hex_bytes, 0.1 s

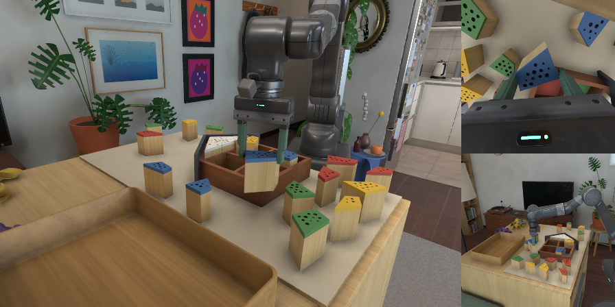R 68 205 557, 0 100 -1, -93 0 38, 71. Base. Camera 354, 1 35 94, 100 -2 0

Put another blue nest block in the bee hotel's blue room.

6C980C77680380966572C800800800
